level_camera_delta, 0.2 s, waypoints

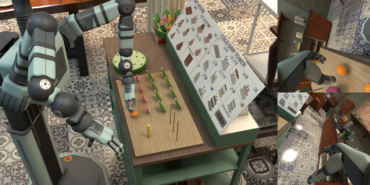R -118 777 586, 0 100 0, 97 0 -24, 81, tips 13 -10 103, 18 89 104, 3 90 105, -11 90 102. L -51 1113 1092, 30 95 -3, 11 0 99, 54, tips 13 -6 105, 20 -73 105, 5 -73 105, -8 -34 56. Base. Camera 1214, -1 68 73, 100 2 0

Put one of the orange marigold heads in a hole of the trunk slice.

R503500502500500500500 L491525509499512497499t500500500i500500500m500500500r500500500 B500500500
